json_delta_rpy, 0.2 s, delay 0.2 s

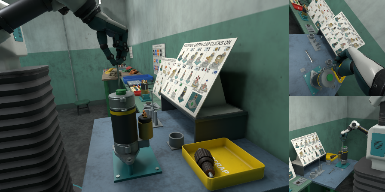R 487 -412 333, 9 0 -100, 86 50 8, 0, tips 16 39 124, 24 56 125, 6 53 125, -10 43 56, -22 41 51. Base. Camera 461 -973 361, 18 95 -25, 98 -20 -7

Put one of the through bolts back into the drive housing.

{"arm": {"position": {"x": 0.0, "y": 0.6, "z": -24.6}}}
